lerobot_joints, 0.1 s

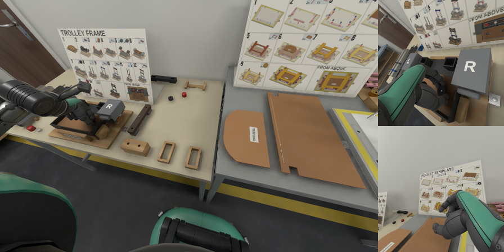R joints 3 40 40 117 108 -63 4, 471 -324 988, 26 84 -48, 90 -2 44, 17, tips 15 24 124, 15 69 126, 7 43 74, -10 40 66, -21 39 60. L joints -37 59 53 130 43 -82 59, 392 495 825, -1 -1 -100, -70 -71 1, 19, tips 17 -31 124, 23 -65 125, 6 -65 125, -10 -40 66, -21 -39 59. Torso joints 158. Base. Head 14 40. Camera 184 21 1188, 57 19 -80, 24 -97 -6
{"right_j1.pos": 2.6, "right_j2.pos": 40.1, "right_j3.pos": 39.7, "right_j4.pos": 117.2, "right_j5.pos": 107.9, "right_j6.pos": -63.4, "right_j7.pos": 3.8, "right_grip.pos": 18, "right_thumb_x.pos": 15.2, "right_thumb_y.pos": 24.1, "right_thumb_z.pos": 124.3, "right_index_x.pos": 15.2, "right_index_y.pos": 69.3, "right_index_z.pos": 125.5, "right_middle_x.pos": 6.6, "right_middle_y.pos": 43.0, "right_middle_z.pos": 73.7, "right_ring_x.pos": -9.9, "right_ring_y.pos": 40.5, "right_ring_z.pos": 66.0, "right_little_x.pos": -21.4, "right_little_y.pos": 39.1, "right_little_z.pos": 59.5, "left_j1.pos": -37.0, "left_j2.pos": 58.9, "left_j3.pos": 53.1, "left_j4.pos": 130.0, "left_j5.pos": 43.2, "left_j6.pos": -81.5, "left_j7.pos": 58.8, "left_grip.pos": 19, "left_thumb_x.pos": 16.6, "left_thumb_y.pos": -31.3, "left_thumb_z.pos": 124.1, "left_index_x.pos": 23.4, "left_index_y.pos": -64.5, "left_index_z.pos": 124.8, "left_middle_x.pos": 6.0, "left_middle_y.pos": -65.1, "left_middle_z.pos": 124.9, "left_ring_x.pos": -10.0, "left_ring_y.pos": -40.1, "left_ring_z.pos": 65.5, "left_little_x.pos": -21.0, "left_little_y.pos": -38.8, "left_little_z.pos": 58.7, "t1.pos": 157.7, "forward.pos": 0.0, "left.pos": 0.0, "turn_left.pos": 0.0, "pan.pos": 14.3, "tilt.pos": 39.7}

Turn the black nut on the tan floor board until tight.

{"right_j1.pos": 2.7, "right_j2.pos": 40.2, "right_j3.pos": 39.5, "right_j4.pos": 117.1, "right_j5.pos": 107.8, "right_j6.pos": -63.3, "right_j7.pos": 3.9, "right_grip.pos": 18, "right_thumb_x.pos": 15.2, "right_thumb_y.pos": 24.0, "right_thumb_z.pos": 124.3, "right_index_x.pos": 15.0, "right_index_y.pos": 69.2, "right_index_z.pos": 125.1, "right_middle_x.pos": 6.5, "right_middle_y.pos": 43.4, "right_middle_z.pos": 73.9, "right_ring_x.pos": -9.9, "right_ring_y.pos": 40.5, "right_ring_z.pos": 66.0, "right_little_x.pos": -20.9, "right_little_y.pos": 39.2, "right_little_z.pos": 59.3, "left_j1.pos": -40.4, "left_j2.pos": 54.2, "left_j3.pos": 59.5, "left_j4.pos": 124.9, "left_j5.pos": 61.6, "left_j6.pos": -66.9, "left_j7.pos": 19.8, "left_grip.pos": 4, "left_thumb_x.pos": 14.6, "left_thumb_y.pos": -37.3, "left_thumb_z.pos": 122.1, "left_index_x.pos": 23.4, "left_index_y.pos": -63.5, "left_index_z.pos": 124.8, "left_middle_x.pos": 6.0, "left_middle_y.pos": -62.1, "left_middle_z.pos": 123.9, "left_ring_x.pos": -10.0, "left_ring_y.pos": -40.0, "left_ring_z.pos": 63.2, "left_little_x.pos": -20.2, "left_little_y.pos": -38.8, "left_little_z.pos": 56.3, "t1.pos": 157.3, "forward.pos": -0.1, "left.pos": -0.1, "turn_left.pos": 0.0, "pan.pos": 14.3, "tilt.pos": 39.6}
